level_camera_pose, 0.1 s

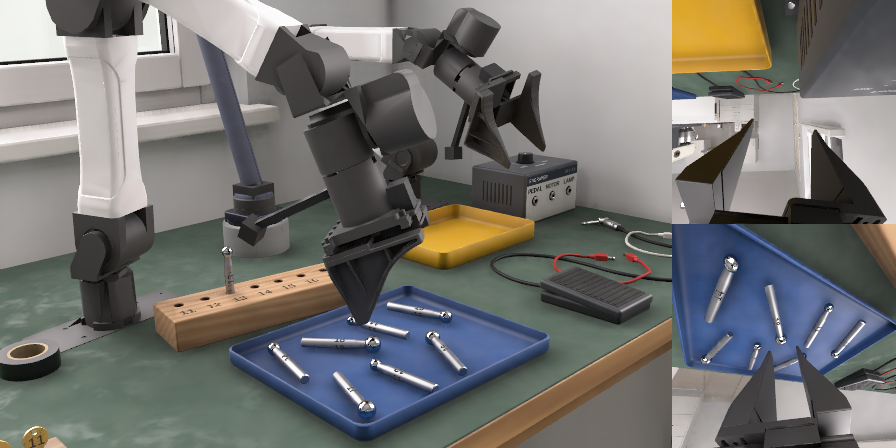R 17 304 741, 35 93 -7, 21 0 98, 31. L 281 231 1170, 56 50 -65, 81 -21 54, 75. Camera 357, -1 28 96, 100 3 0
R504576435535593493521500598031 L570558542556550435581479554075

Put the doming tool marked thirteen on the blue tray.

R500566439537592490524501597031
